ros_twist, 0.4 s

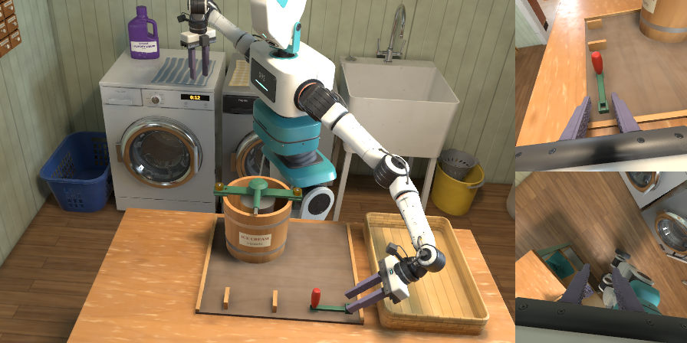R 300 -235 393, 0 0 -100, -95 -32 0, 46. L 178 707 55, 64 -33 -69, -46 -89 0, 42. Base. Camera 877 1492 1139, -37 -75 -55, -91 42 4

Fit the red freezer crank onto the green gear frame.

right_twist: {linear: {x: 0.000, y: 0.000, z: 0.000}, angular: {x: 0.00, y: 0.00, z: 0.00}}
right_gripper: {position: 0.046}
left_twist: {linear: {x: 0.009, y: -0.006, z: -0.061}, angular: {x: 0.00, y: 0.00, z: 0.00}}
left_gripper: {position: 0.042}
cmd_vel: {linear: {x: 0.000, y: 0.000}, angular: {z: 0.000}}
